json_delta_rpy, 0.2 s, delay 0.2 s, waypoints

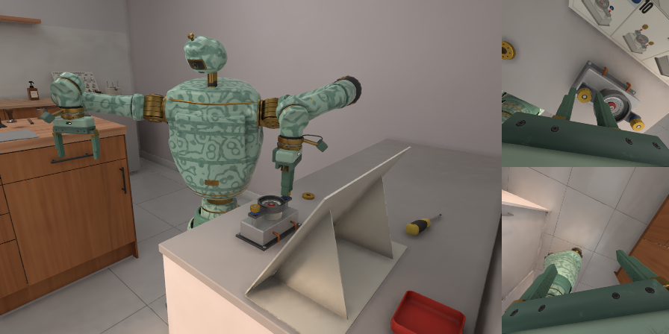R 431 -372 153, 0 0 -100, 0 -100 0, 110. L 506 300 110, 1 -1 -100, 96 -27 1, 34. Base. Camera 1318 273 447, -94 -9 -32, -10 99 2

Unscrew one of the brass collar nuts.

{"right": {"position": {"x": -0.3, "y": -0.2, "z": 0.1}, "rotation": {"roll": 0.0, "pitch": 0.0, "yaw": -0.1}}, "left": {"position": {"x": -0.7, "y": 0.0, "z": 0.1}, "rotation": {"roll": 0.4, "pitch": 0.1, "yaw": -43.6}}}
